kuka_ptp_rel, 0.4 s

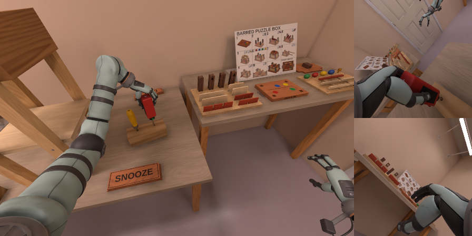R joints 10 57 -18 121 -11 -28 78, 535 -268 826, 68 18 -71, 69 18 70, 60, tips 13 3 104, 18 75 105, 3 75 105. L joints 58 42 13 73 115 -135 -3, 600 355 924, 3 1 -100, -47 88 0, 33, tips 28 -16 104, 16 -63 105, 2 -59 104. Torso joints 169. Base. Head 21 31. Camera 195 33 1288, 66 31 -68, 35 -93 -8

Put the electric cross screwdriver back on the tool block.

R: GRIP(59.5)
L: PTP_REL {A1 -1.91, A2 -1.47, A3 0.94, A4 0.20, A5 -2.70, A6 1.77, A7 -2.84}
L: GRIP(18.0)
